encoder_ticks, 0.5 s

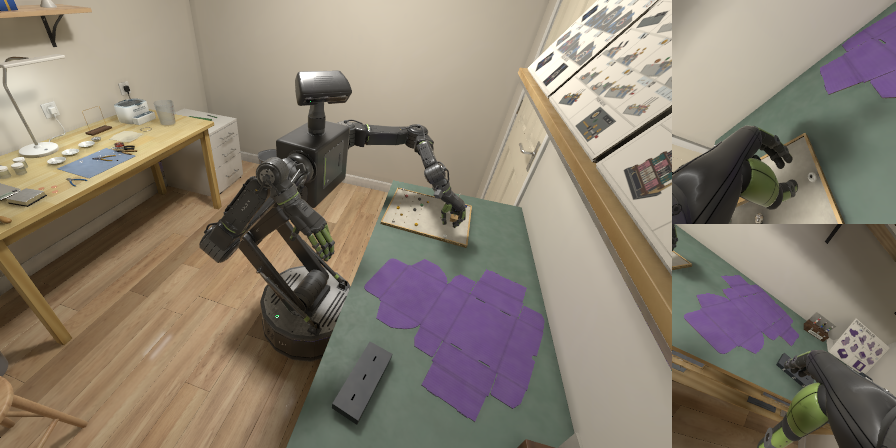R joints -25 68 82 128 94 -111 18, 256 -442 250, 0 0 -100, 100 0 0, 96, tips 15 -12 123, 21 106 124, 4 106 125, -13 107 122, -28 104 102. L joints 91 35 -96 98 52 -78 82, 569 138 75, 1 1 -100, -98 -22 -1, 23, tips 15 -28 125, 24 -66 125, 7 -65 125, -10 -40 66, -21 -39 59. Torso joints 357. Base. Camera 588 -1036 835, -32 73 -60, 89 45 6
1761,2825,2983,3510,3112,790,2255,96,15,-12,123,21,106,124,4,106,125,-13,107,122,-28,104,102,3080,2441,961,3164,2643,1165,2982,23,15,-28,125,24,-66,125,7,-65,125,-10,-40,66,-21,-39,59,357,0,0,2048

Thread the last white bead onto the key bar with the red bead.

1762,2826,2983,3510,3113,790,2256,96,15,-12,123,21,106,124,4,106,125,-13,107,122,-28,104,102,3079,2397,952,3148,2637,1128,3050,22,15,-28,125,23,-66,125,7,-65,125,-10,-40,66,-21,-39,59,356,0,0,2048
